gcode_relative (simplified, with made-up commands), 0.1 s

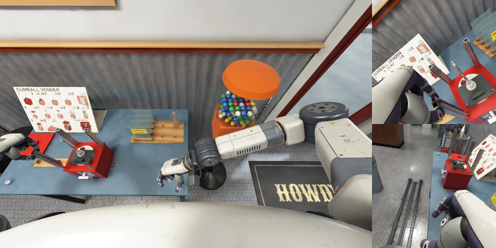R 242 63 259, -44 14 -89, 28 96 2, 28, tips 15 17 125, 15 76 126, 7 43 74, -10 40 66, -21 39 60. L 353 584 325, 2 -1 -100, -100 0 -2, 8, tips 15 -29 124, 16 -59 126, 7 -45 63, -10 -43 56, -22 -42 51. Base. Head 0 56. Camera 121 0 864, 56 0 -83, 0 -100 0

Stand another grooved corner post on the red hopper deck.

T1 G91 G1 X0.0 Y0.0 Z0.0 A0.0 B0.0 C0.0 S27.7
T2 G91 G1 X-0.1 Y0.0 Z-8.5 A0.0 B0.0 C0.0 S0.0
